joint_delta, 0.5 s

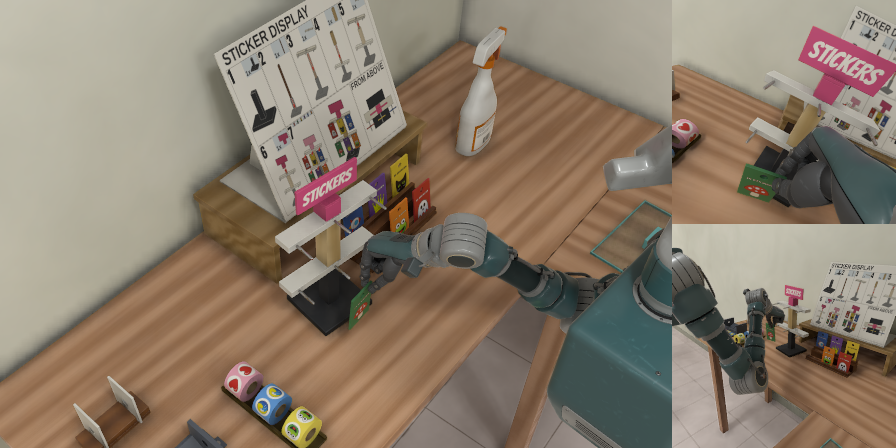R joints 22 13 -35 124 6 -88 46, 501 28 173, 16 28 -95, 99 1 17, 0, tips 15 40 125, 17 55 126, 6 44 68, -10 41 61, -21 40 55. Torso joints 815. Base. Camera -74 661 1209, 50 -48 -72, -70 -72 -1

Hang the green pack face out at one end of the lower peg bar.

R586491357358432588642500t501506498i501494498m500500501r500500500l500500500 T499 B500500500
